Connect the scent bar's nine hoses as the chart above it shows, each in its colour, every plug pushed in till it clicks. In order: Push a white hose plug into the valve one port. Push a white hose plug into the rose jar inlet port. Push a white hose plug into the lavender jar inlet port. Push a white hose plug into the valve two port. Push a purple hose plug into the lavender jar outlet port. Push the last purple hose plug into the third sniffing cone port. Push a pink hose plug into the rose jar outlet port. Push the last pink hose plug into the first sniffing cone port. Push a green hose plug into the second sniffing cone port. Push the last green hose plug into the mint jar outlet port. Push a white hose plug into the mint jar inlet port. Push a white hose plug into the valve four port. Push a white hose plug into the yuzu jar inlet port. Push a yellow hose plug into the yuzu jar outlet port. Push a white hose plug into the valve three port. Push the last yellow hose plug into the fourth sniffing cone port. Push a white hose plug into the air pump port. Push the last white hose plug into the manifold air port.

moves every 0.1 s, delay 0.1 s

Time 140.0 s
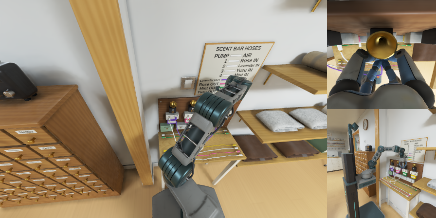C541 R592630390498597524576517437005t500486656i515500656m500510658r490500658e548563322

R500500503503499500500
hold
hold
hold
R499499504
R499498506
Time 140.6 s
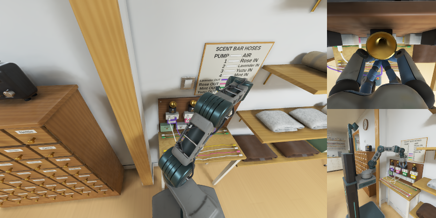C541 R592630391498596526576519438006t500486656i515500656m500510658r490500658e548563321

R498498509
R497499512
R497499513
R496499514
R497499511
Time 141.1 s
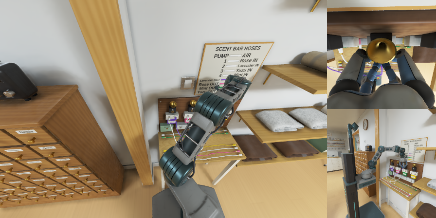C541 R592630393498597525576518437006t500486656i515500656m500510658r490500658e548563323

hold
hold
R497500507
R498500504
R499500500
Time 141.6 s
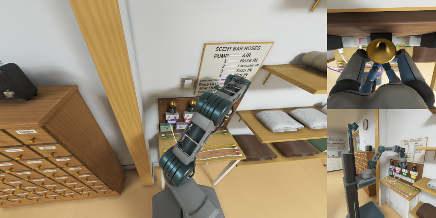C541 R592630393498597525576518437006t500486656i515500656m500510658r490500658e548563324

R501500497
hold
R500499497501500500500
hold
R500499498
